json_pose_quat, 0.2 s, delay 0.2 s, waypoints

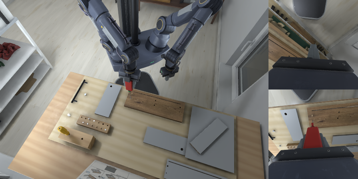R 398 -197 212, 10 -9 -99, 62 78 -1, 42. L 369 83 89, 0 -1 -100, 0 100 -1, 0. Base. Camera 867 -335 988, -48 17 -86, 36 93 -2
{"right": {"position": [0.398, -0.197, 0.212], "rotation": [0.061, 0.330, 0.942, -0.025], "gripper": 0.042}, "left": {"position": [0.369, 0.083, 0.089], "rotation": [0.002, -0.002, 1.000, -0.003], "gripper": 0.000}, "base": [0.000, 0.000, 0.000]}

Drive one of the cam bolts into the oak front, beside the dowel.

{"right": {"position": [0.397, -0.197, 0.209], "rotation": [0.065, 0.330, 0.942, -0.022], "gripper": 0.032}, "left": {"position": [0.370, 0.082, 0.089], "rotation": [0.002, -0.004, 1.000, 0.002]}, "base": [0.000, 0.000, 0.001]}
